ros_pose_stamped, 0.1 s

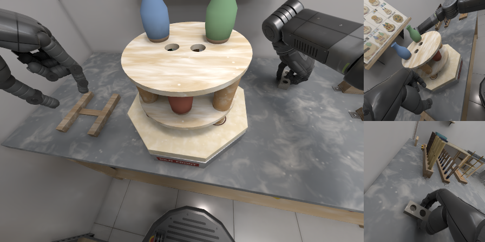R 723 -278 17, 21 -7 -98, -33 -94 0, 27, tips 15 24 125, 24 67 125, 7 66 126, -10 40 59, -21 40 53. L 370 245 222, 0 0 -100, -77 64 0, 19, tips 15 -23 124, 15 -71 126, 7 -44 74, -10 -40 66, -22 -39 59. Base. Camera 250 18 361, 54 15 -83, 18 -98 -6
right_pose: {position: {x: 0.7233, y: -0.2780, z: 0.0173}, orientation: {x: 0.980, y: -0.168, z: 0.109, w: 0.017}}
right_gripper: {position: 0.0271}
right_thumb: {thumb_x: 0.0150, thumb_y: 0.0243, thumb_z: 0.1247}
right_index: {index_x: 0.0240, index_y: 0.0666, index_z: 0.1254}
right_middle: {middle_x: 0.0065, middle_y: 0.0664, middle_z: 0.1255}
right_ring: {ring_x: -0.0097, ring_y: 0.0402, ring_z: 0.0587}
right_little: {little_x: -0.0211, little_y: 0.0398, little_z: 0.0531}
left_pose: {position: {x: 0.3697, y: 0.2449, z: 0.2216}, orientation: {x: 0.423, y: -0.906, z: 0.002, w: 0.002}}
left_gripper: {position: 0.0190}
left_thumb: {thumb_x: 0.0150, thumb_y: -0.0232, thumb_z: 0.1244}
left_index: {index_x: 0.0153, index_y: -0.0708, index_z: 0.1258}
left_middle: {middle_x: 0.0066, middle_y: -0.0435, middle_z: 0.0738}
left_ring: {ring_x: -0.0099, ring_y: -0.0404, ring_z: 0.0661}
left_little: {little_x: -0.0216, little_y: -0.0394, little_z: 0.0591}
base: {forward: 0.0000, left: 0.0000, turn_left: 0.000}

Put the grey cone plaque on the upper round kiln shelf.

right_pose: {position: {x: 0.7222, y: -0.2774, z: 0.0251}, orientation: {x: 0.983, y: -0.150, z: 0.108, w: 0.016}}
right_gripper: {position: 0.0122}
right_thumb: {thumb_x: 0.0159, thumb_y: 0.0408, thumb_z: 0.1207}
right_index: {index_x: 0.0231, index_y: 0.0598, index_z: 0.1236}
right_middle: {middle_x: 0.0061, middle_y: 0.0576, middle_z: 0.1226}
right_ring: {ring_x: -0.0098, ring_y: 0.0408, ring_z: 0.0574}
right_little: {little_x: -0.0208, little_y: 0.0401, little_z: 0.0525}
left_pose: {position: {x: 0.3699, y: 0.2448, z: 0.2216}, orientation: {x: 0.423, y: -0.906, z: 0.001, w: 0.002}}
left_gripper: {position: 0.0189}
left_thumb: {thumb_x: 0.0148, thumb_y: -0.0229, thumb_z: 0.1244}
left_index: {index_x: 0.0152, index_y: -0.0709, index_z: 0.1258}
left_middle: {middle_x: 0.0066, middle_y: -0.0436, middle_z: 0.0736}
left_ring: {ring_x: -0.0099, ring_y: -0.0406, ring_z: 0.0657}
left_little: {little_x: -0.0214, little_y: -0.0394, little_z: 0.0588}
base: {forward: -0.0001, left: -0.0002, turn_left: 0.000}
